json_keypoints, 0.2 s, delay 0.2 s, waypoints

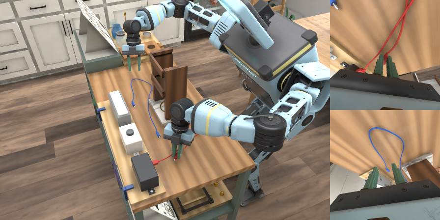R 588 -356 115, 15 38 -91, -93 38 1, 38. L 590 188 36, 17 18 -97, -71 71 0, 11. Base. Camera 880 822 906, -27 -69 -67, -93 38 -2
{"right": {"points": [570.4, -401.7, 224.9, 614.9, -367.2, 115.0, 561.2, -345.4, 115.4]}, "left": {"points": [569.2, 166.9, 152.2, 578.9, 198.7, 35.9, 600.6, 177.2, 35.9]}, "base": [0.0, 0.0, 0.000]}

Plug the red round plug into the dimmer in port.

{"right": {"points": [570.4, -401.7, 225.5, 614.8, -367.2, 115.7, 561.2, -345.4, 116.1]}, "left": {"points": [569.4, 166.7, 164.2, 582.7, 195.1, 48.0, 596.7, 180.8, 47.8]}, "base": [0.3, -0.1, 0.000]}
